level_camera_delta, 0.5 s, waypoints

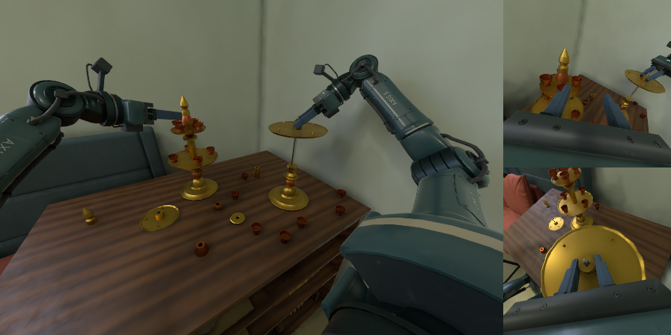R 151 134 547, -70 69 16, 23 0 97, 28. L -229 94 478, 52 24 82, 85 -2 -53, 60. Base. Head -39 29. Camera 441, 0 48 88, 100 0 0

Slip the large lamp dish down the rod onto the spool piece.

R501599500500500500473 L500500499 B500500500 E499500
